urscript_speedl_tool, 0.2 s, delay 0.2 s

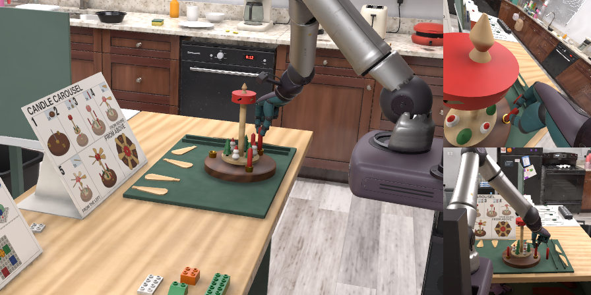R 141 573 1801, -16 98 -8, -42 0 91, 3, tips 15 33 124, 16 57 126, 7 45 62, -10 43 56, -22 42 51. Base. Camera 689, 1 33 94, 100 -4 0

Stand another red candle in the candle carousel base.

speedl(in_tool([-0.006, -0.001, 0.028, 0.00, 0.00, 0.00]), a=5)
rq_move(255)
set_thumb([0.000, 0.000, 0.000])
set_index([0.000, 0.000, 0.000])
set_middle([0.000, 0.000, 0.000])
set_ring([0.000, 0.000, 0.000])
set_little([0.000, 0.000, 0.000])
set_base([0.000, 0.000, 0.00])
